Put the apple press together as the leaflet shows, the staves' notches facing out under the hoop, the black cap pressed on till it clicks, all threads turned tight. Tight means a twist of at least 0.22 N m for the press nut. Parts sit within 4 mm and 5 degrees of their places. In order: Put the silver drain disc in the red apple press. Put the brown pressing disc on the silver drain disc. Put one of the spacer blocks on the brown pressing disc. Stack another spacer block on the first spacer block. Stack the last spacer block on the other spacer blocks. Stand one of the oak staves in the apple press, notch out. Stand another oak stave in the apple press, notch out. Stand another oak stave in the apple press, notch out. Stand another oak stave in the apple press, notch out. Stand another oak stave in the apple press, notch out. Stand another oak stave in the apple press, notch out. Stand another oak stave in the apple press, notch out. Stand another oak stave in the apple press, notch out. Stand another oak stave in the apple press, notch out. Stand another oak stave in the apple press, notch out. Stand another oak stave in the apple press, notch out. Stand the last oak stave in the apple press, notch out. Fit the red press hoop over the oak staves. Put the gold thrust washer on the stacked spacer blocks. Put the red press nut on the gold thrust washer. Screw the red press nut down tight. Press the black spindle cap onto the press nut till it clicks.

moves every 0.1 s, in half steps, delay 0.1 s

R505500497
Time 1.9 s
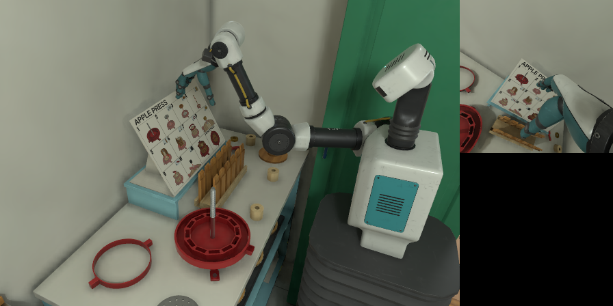C532 R478608498500600499409500542096t515488623i521606624m504606625r487607622l472604602e544623470

Rm500498500
Ri498500500m500481499r500489501l500498501
Ri496500500m500456485r500458494l502476507
Ri495500500m502444462r502436467l506446496
Rm502458456r503448447l507438468
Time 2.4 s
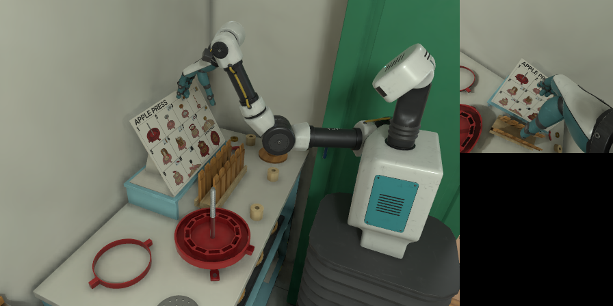C532 R478608498500600499409501542081t515488623i517606624m504562610r488563614l474578609e544623471

Ri498500500m502482468r502476456l504462454
Rl502488463
Rm500499494l500500484
Rt500501500i500499500m500500496r500501495l501500494
R502514498498496502500t500511501i500489501
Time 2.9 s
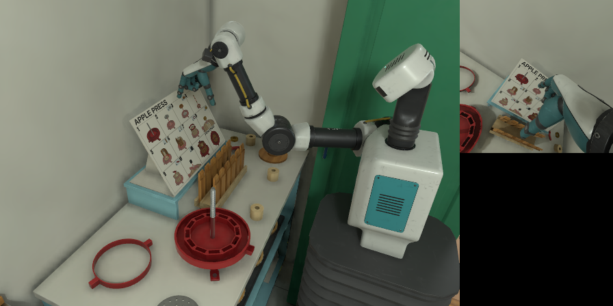C532 R478608498500600499409501542071t515488623i516605624m506544576r490540569l478538561e544623471

R504536501491492502500t500514501i500488501
R505566507485486505500t500514499i499485495
R507590514476480506500t500511493i500486488
R509612518470476506500t500511488i500493493
R508624520468474508500t500504494i500496492
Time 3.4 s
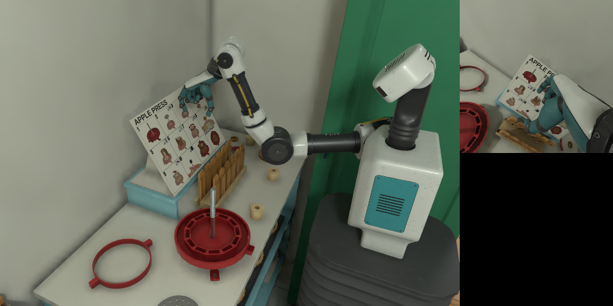C532 R478625500497599483405503530040t515509618i515582616m506544575r490540566l479539559e546639476

R509628518468472508500t500503493i500498495
R509628516466472508500t500504498i500496498m500500499
R509620516468474508500t500511496i501492499m500500497r500500497l500501498
R507612516470476508500t500501497i500500499m500499500r501500500l500501500
R506590511476480506500t500498498r500500501l500500501
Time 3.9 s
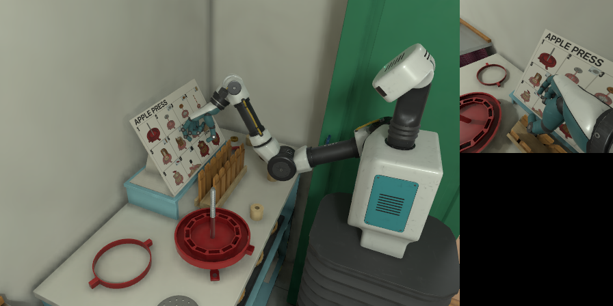C532 R480656504499590457400501506027t515518611i516576612m506544573r490540565l479539558e557664490

R505564507481486504500i499505499m500500501r500500501
R502538500
R502516498496498501500
hold
hold
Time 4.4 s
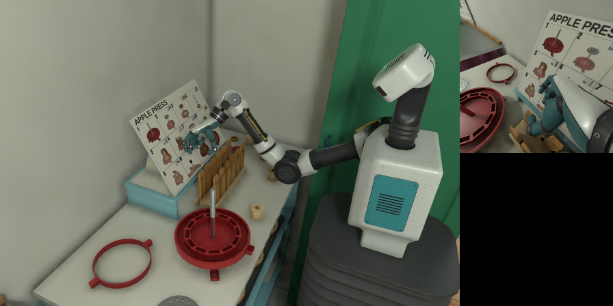C532 R480665505500586449400500499034t515513610i515581611m506544574r490540566l479539560e562669495

R503496496
R503484496e492470509
R503466496e495450507
R503450495e496434507
R503452495e497430505
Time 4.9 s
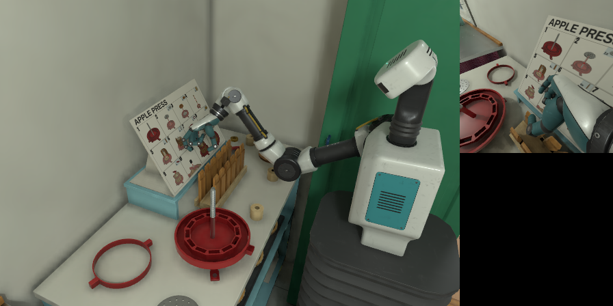C532 R480659505500586449400500500034t515513610i515581611m506544574r490540566l479539560e562663495

R503466495e499440506
R503482496e497456505
hold
hold
hold
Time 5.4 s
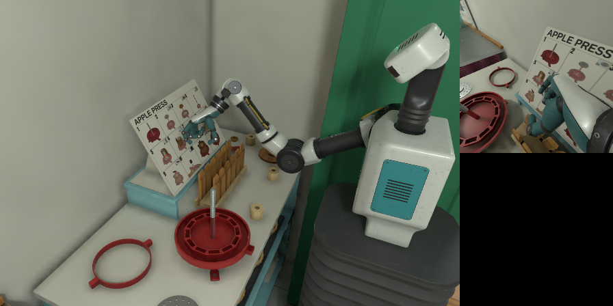C532 R480655505500586449400500500034t515513610i515581611m506544574r490540566l479539560e563657494

hold
hold
R503498495 B499501502
B497506509
B493515522
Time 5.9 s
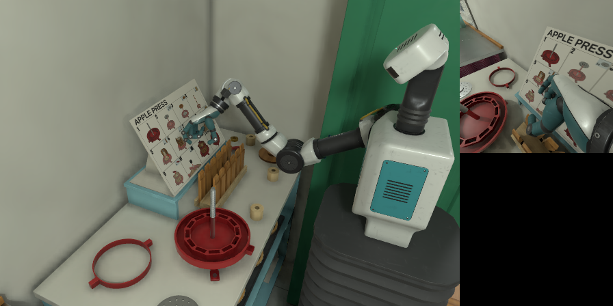C532 R479655504501586449400500499034t515513610i515581611m506544574r490540566l479539560e562658493

B487526537
B482535550
B477542561
R504496491 B474547569
B473549574
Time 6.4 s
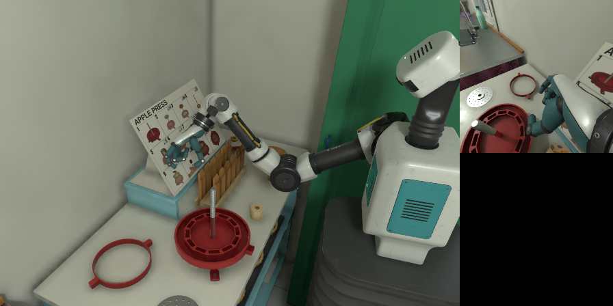C532 R470654458510586450402500481034t515513610i515581611m506544574r490540566l479539560e553658462

B470550579
B470549575
B473548570
B478543561
B483535551
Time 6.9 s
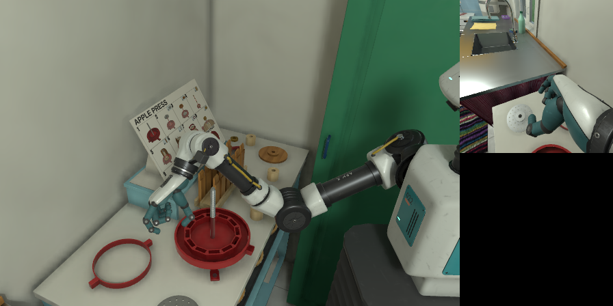C532 R470654391522586454410500456034t515513610i515581611m506544574r490540566l479539560e549656416

B487526538
B492516525
hold
hold
R500502500
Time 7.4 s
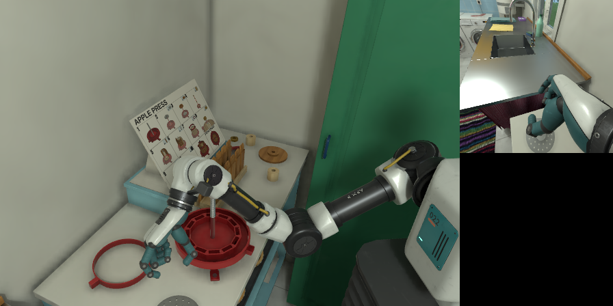C532 R473654374526586456414500450034t515513610i515581611m506544574r490540566l479539560e550656403

hold
hold
hold
hold
hold
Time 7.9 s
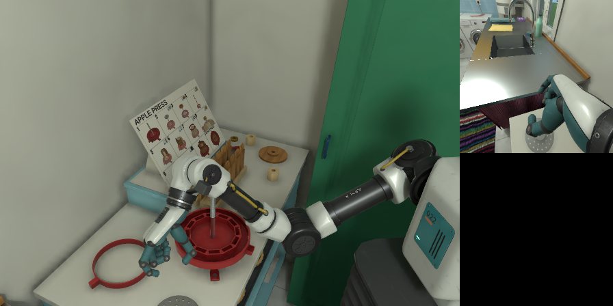C532 R473654374526586456413500450034t515513610i515581611m506544574r490540566l479539560e550656403

hold
R504522503
R503548507
R504582513
R501600515
R502620519
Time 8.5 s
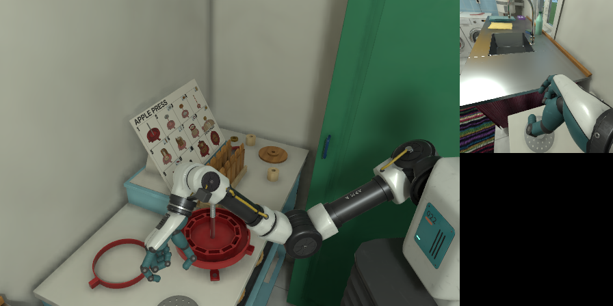C532 R473665376526586456413500450034t515513610i515581611m506544574r490540566l479539560e554662406

R502624519
R502628521
R502626519
R502618519
R503606517
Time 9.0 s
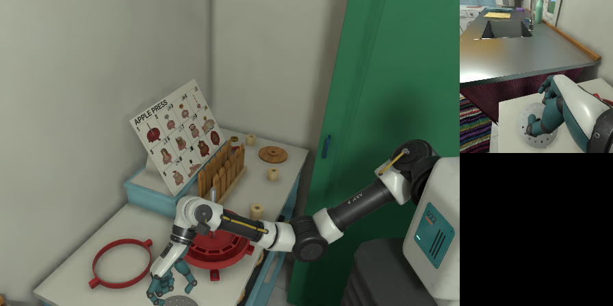C532 R472693381526586456414500450034t515513610i515581611m506544574r490540566l479539560e559669410

R502578511
R505556507
R504528503
hold
R505498497
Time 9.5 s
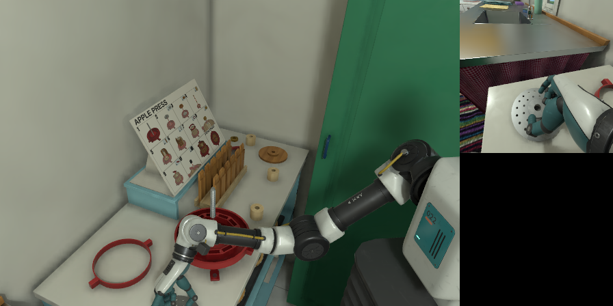C532 R472711384526586455413500450034t515513610i515581611m506544574r490540566l479539560e561671413

hold
hold
R505500497
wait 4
R507500495
hold
R507500495
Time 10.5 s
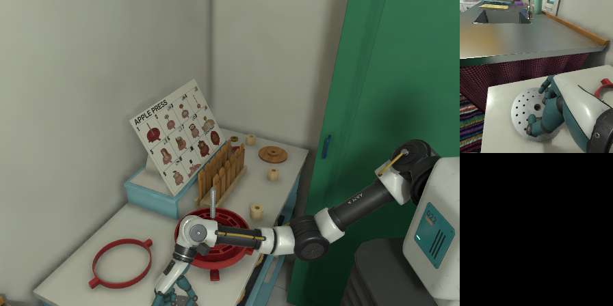C532 R472711384526586456413500450034t515513610i515581611m506544574r490540566l479539560e562672413

hold
hold
R502514498500498500500
R502528500
R502532502
R502524500
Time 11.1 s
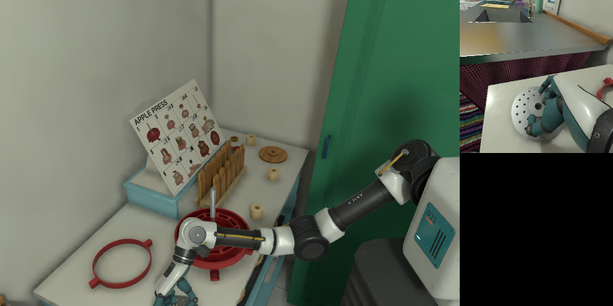C532 R472715384526586456414500449034t515513610i515581611m506544574r490540566l479539560e561671413

R504518499
R505512497
hold
R507506497t499500500
hold
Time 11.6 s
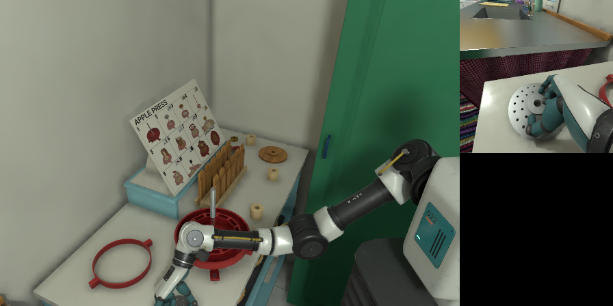C532 R472717385526586456414500449034t516513610i515580611m506544574r490540566l479539560e560670413

Ri500500501
Rt498500500
Rt500505497i501495497
R507508497
hold
Rt500504499
Rt500502500
Rt500510498i501490497m500500499r500500499l500500499
Rt501519494i503481492m500500497r500500497l501500497
Rt502526490i504475488
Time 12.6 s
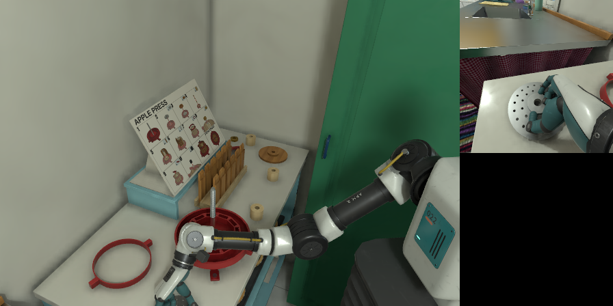C532 R472718385526586456414500449026t517519607i516575607m506544573r490540565l479539559e560670413

Rt502525491m500500497r500500497l501501497
Rt502526490i505475488m500500497r500500497l501500497
Rm500500497
Rm500500497r500500497l500500498
hold
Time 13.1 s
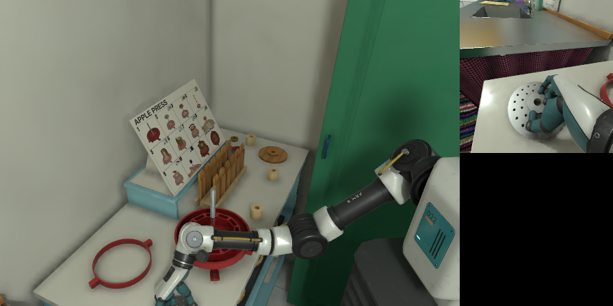C532 R472719385526586456414500449025t518520607i518575608m506544568r490540560l479539554e560670413

Rt501526491m500500497r500501498l502497503
Rl502497503
hold
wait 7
R507484497
R505468497
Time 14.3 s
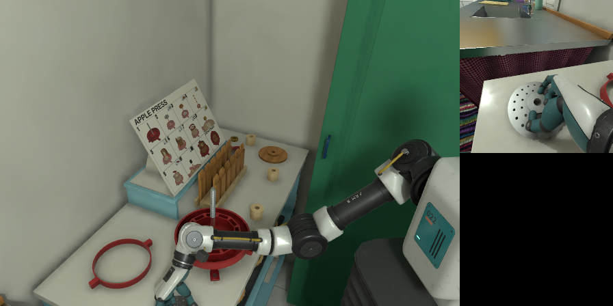C532 R472718385527586456414501449025t518520608i518575608m506544565r491541559l480536557e560670413

R503456496
R502458498
R504472499
hold
hold
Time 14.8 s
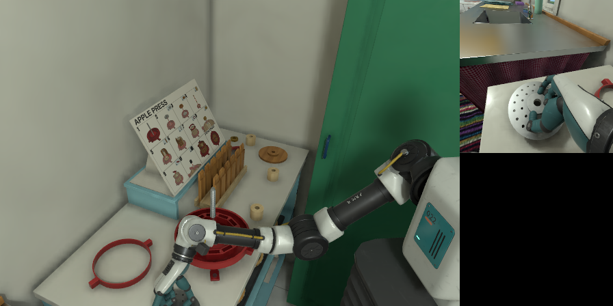C532 R472711385526586456414500449025t516520608i518575608m506544565r491541559l480536557e561671413

hold
hold
R506476509
R508452520502502498500
R511422537505504497500
R515404546505506495500
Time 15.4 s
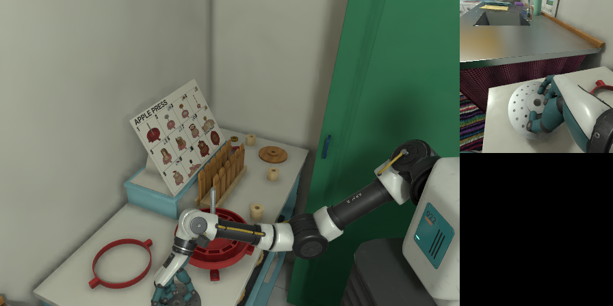C532 R472703388527586456413502451025t516520609i518575608m506544565r491541559l480536557e561671415

R517388556505506495500
R521384559505506495500
R526386566503506496500
R533390572502506498500
R540394577500504500500
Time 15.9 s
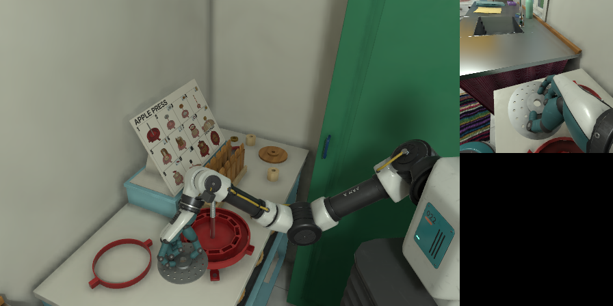C532 R477676405526587457410506456025t516520609i518575608m506544565r491541559l480536557e559668428

R543398580500504500500
R543400582500504500500
R544404584498506500500
R544418594498506500500
R544438605498506500500
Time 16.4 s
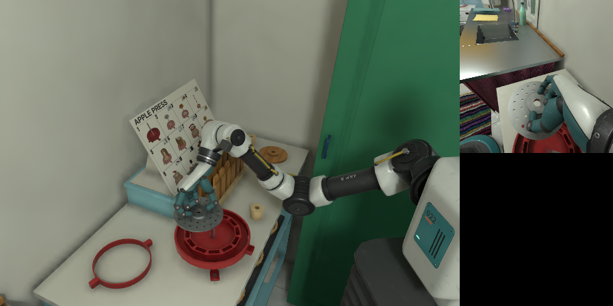C532 R487653426524587456408505460025t516520609i518575608m506544565r491541559l480536557e562660453

R539462603496506499500
R534482594496508499500
R523500568
R515510540
R507520514500502500500
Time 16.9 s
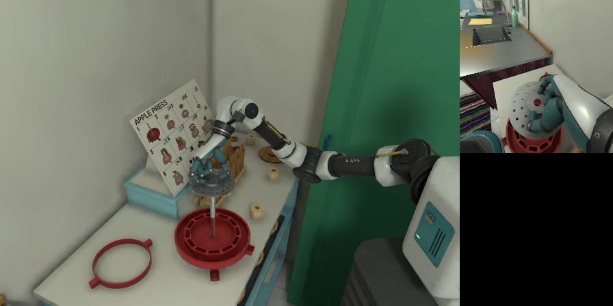C532 R494650446522585453407504464025t516520609i518574608m506544565r491541559l480536557e574652473

R505522503
R504514499
hold
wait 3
R505500497
R505502497502500500500
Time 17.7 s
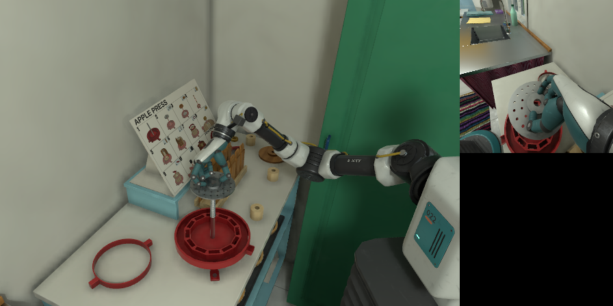C532 R494653447522585453406505465025t516520609i518574608m506544565r491541559l480536557e576653475

R505506497
R505506497502500498500
R505506497502500498500
R502506498
R502508498
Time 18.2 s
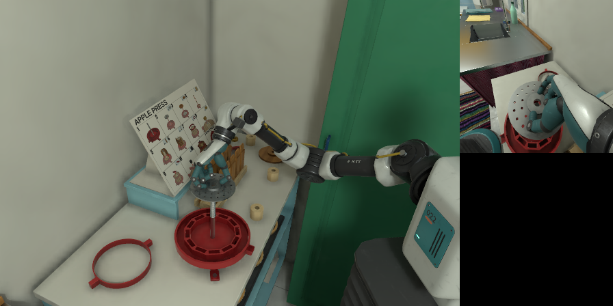C532 R494655447523586454407506465025t516520609i518574608m506544565r491541559l480536557e576654474

R504508499
R505508497
R504506499
R505506497
hold
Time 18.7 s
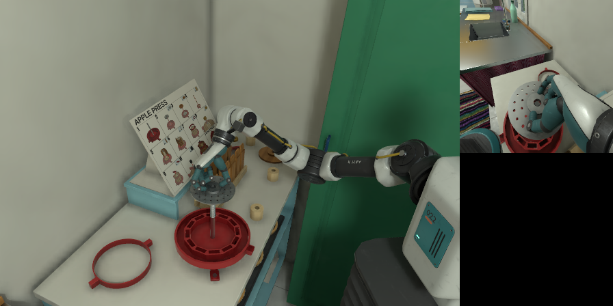C532 R494658447523586454407506465025t516520609i518574608m506544565r491541559l480536557e577654474

hold
R502496498
hold
R502500498
R504522499
R504548499
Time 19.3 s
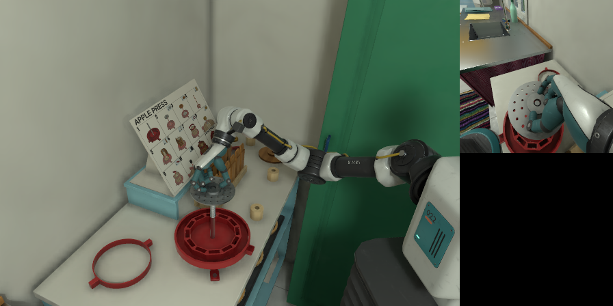C532 R494658447523586454407506465025t516520609i518574608m506544565r491541559l480536557e577655474

R505574497
R505588497
R505596497
R504596499502500500500
R504596499
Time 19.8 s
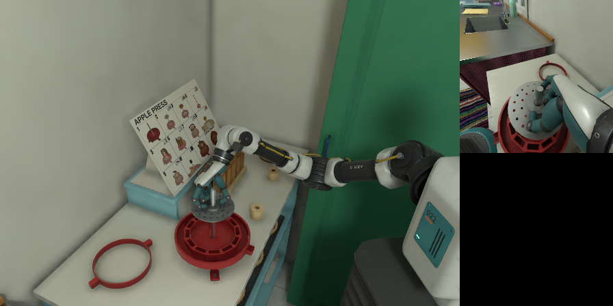C532 R494679447523586454407506465025t516520609i518574608m506544565r491541559l480536557e583663471

R503594496
R505590497
R505578497
R504556499
R502536498
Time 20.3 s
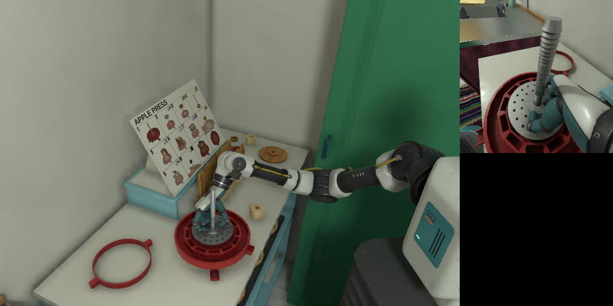C532 R494701447523586454407506465025t516520609i518574608m506544565r491541559l480536557e586670465

R502522498
R504516499
R505508497
Rl500499501
Rl499499502
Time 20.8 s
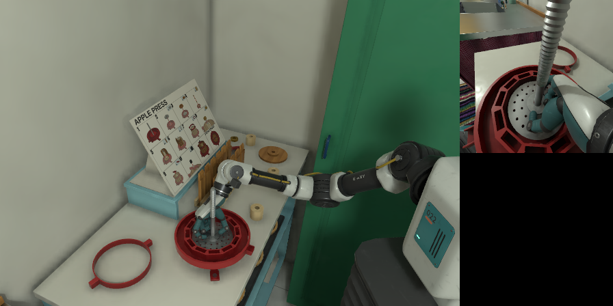C532 R494706447522586455407506465025t516520609i518575608m506544565r491541559l480536557e586672464

Rl499499502
Rl499499502
R504502499t501514496i501487495l500500501
Rt500501500i500499500l500500499
Rt500498500i500502500
Rt498496500i499504500
Rt498491504i499508507m500500502r500500502l501502500
Rt496492504i497508508m500500505r500499504l501503501
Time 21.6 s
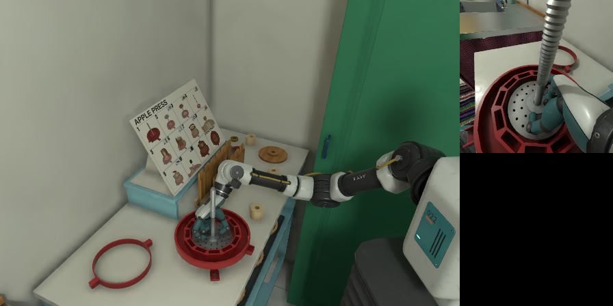C532 R494706447522586454407506465030t516516609i518577608m506544565r490541559l479535557e586671464

Rt497493504i496509508m500500506r500499504l500503502
Rt499496502i496511506m500500506r500500504
Ri496512504m500500504r499500503
Rt501500500i496513503m500500503
Rt501503499i495514503r500500502l500501500
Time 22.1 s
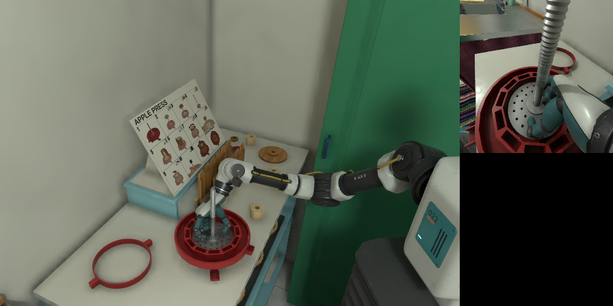C532 R494705447521586454407504465037t514508613i516577614m506544573r490540565l478538559e586671465

Ri496515502
R505514497t501502499i496516502r500500501
R505512497i496517502
R503510496i496517501
R505508497i496516501
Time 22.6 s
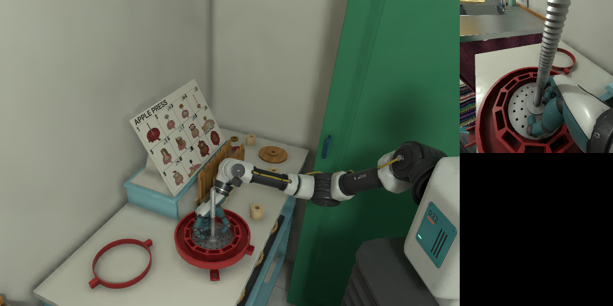C532 R494704447521586454407504465037t515512612i515582614m506544574r490540566l478539559e586671465

R505506497
R505504497
R504492499i498508501
R504474501501500496500i498505501
R498456512i499500501
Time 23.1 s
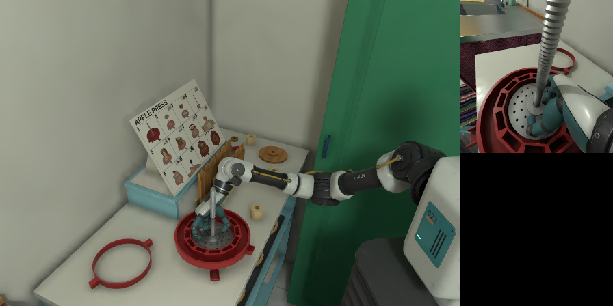C532 R494702447522586454407506465043t515512612i513595615m506544574r490540566l478539559e585670465

R491442533i502490498
R489430553i502488498
R493416566i502491498
R497410569i501496499
R500414563
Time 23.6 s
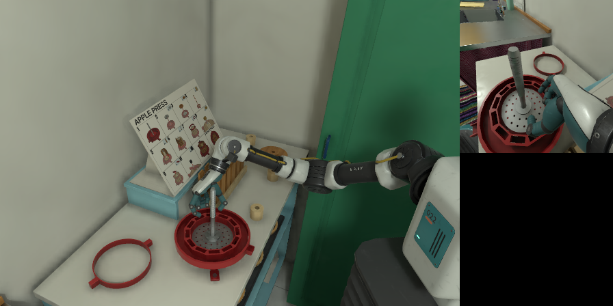C532 R491684460523586454407506465037t515511612i515583613m506544574r490540566l478539559e580659472

R502430551
R503448535
R504468519
R505486507
hold
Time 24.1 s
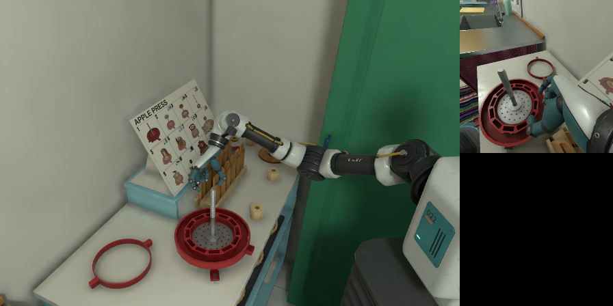C532 R490673469523586454407506464036t515511612i515582613m506544574r490540566l478539559e576652475

hold
R505500497
hold
B505501495
B513502485
B523502473
B532503464
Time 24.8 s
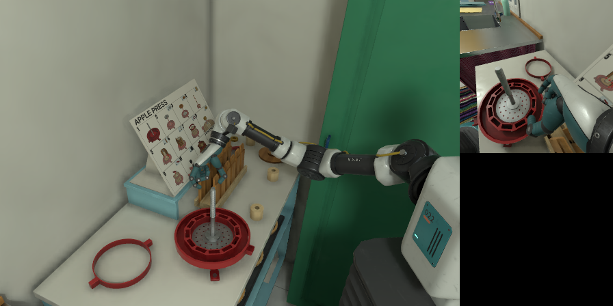C532 R490673472522586454406506467036t515511612i515582613m506544574r490540566l478539559e576652475

B539504457
B543504451
R504498491 B546504447
B547505447
B544505450
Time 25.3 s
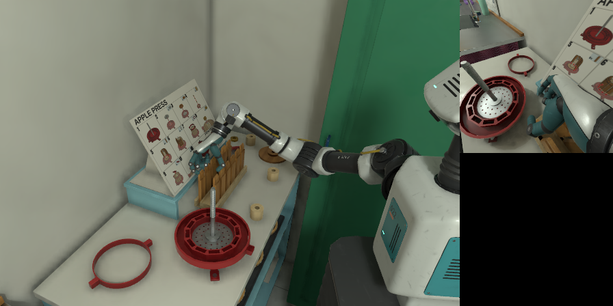C532 R487673492513586450401506485036t515511612i515582613m506544574r490540566l478539559e572652480

B540504453
B534502460
B526502470
B517502480
R527498516 B507501490
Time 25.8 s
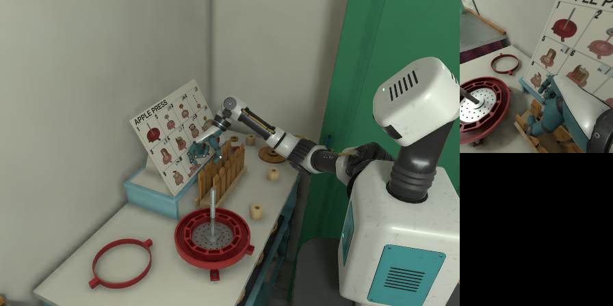C532 R486673505508586449400507497036t515511612i515582613m506544574r490540566l478539559e574651485

hold
R511496496
hold
hold
hold
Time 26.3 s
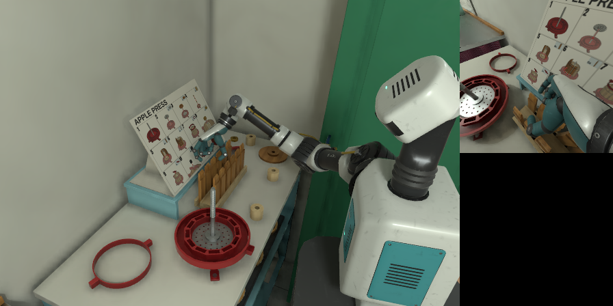C532 R488673507507586449400507498036t515511612i515582613m506544574r490540566l478539559e574651485

hold
hold
hold
hold
hold
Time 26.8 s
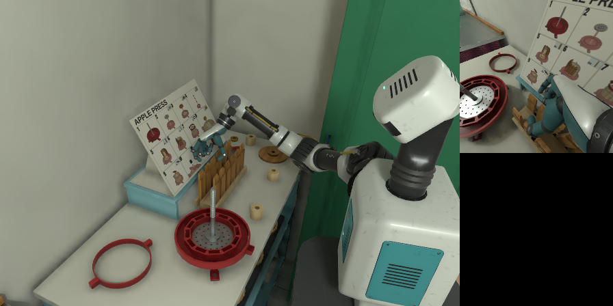C532 R488673507507586449400507498036t515511612i515582613m506544574r490540566l478539559e574651485

R517496520500514498500
R530494545501530494500
R548490577500550488500
R561490596499562485500
R568488611499572484500
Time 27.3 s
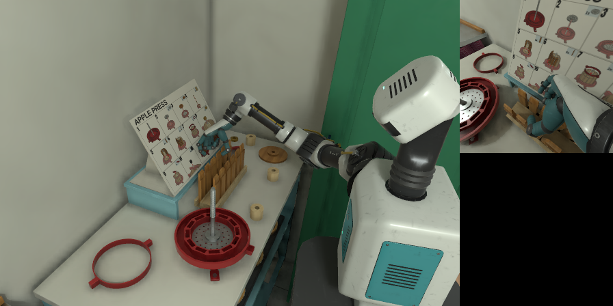C532 R494672521499585448405514526036t515511612i515582613m506544574r490540566l478539559e582646489

R571490614501576484500
R574496610504578482500
R577506605503578484500
R580516599505578487500
R583526596509578487500
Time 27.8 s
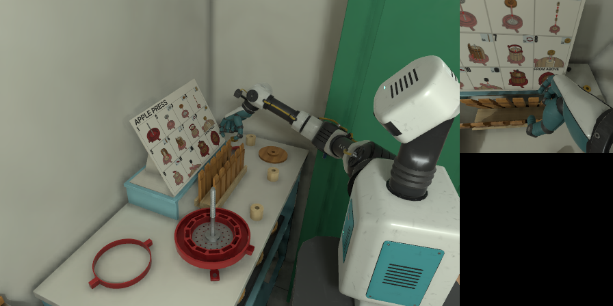C532 R509672550478587456443525578036t515511612i515582613m506544574r490540566l478539559e594638493

R588536589511580488500
R590546581512580490500
R591554577514578493500
R592562573516578493500
R593566563515578495500
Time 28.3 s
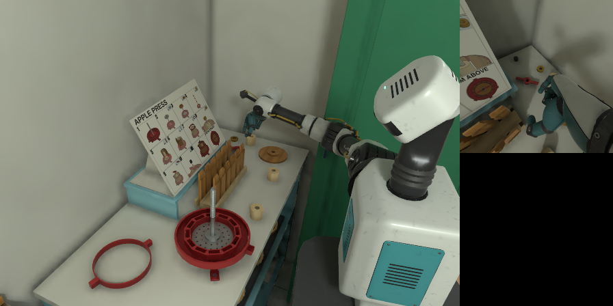C532 R525682572466592481499520598037t515511612i515582613m506544574r490540566l478539559e599638493

R594568551519580498500
R599570536522578500500
R600572522526574503500
R600570512527570507500
R591564504527562509500
